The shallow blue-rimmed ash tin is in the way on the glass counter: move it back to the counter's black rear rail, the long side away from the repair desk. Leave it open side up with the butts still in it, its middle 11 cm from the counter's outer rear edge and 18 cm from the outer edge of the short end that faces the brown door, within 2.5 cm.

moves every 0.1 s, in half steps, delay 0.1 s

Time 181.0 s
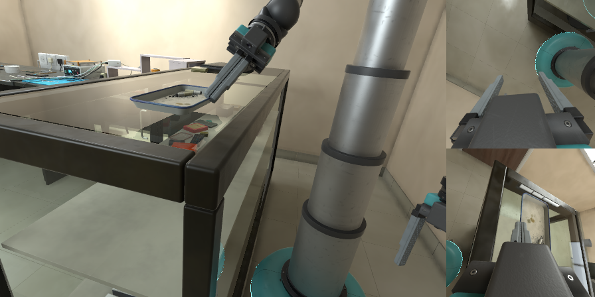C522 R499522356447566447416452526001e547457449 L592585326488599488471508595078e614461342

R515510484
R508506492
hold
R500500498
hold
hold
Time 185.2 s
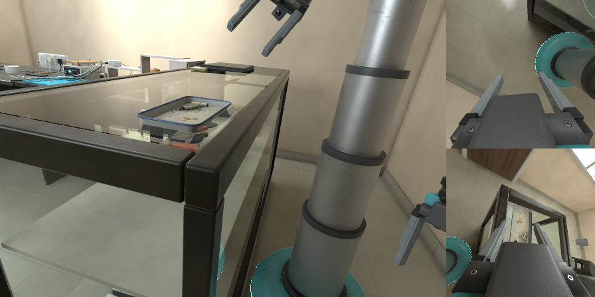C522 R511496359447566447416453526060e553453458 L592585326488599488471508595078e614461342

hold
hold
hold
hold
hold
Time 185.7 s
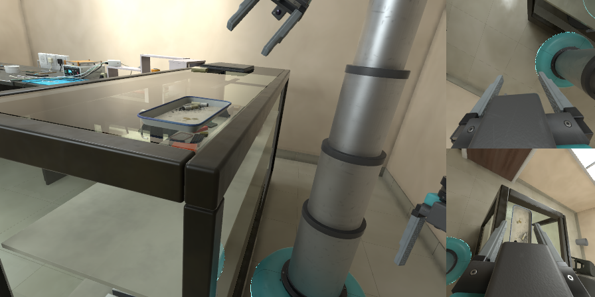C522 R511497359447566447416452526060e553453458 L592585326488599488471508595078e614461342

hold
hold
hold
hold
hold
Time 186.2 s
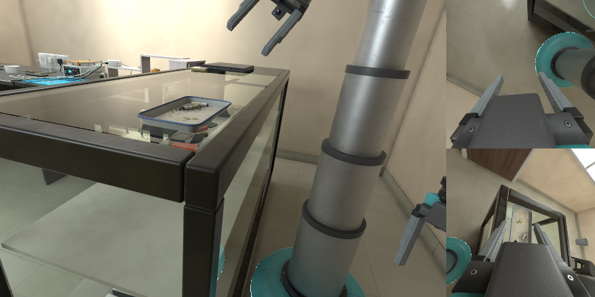C522 R511497359447566447416452526060e553453458 L592585326488599488471508595078e614461342

done
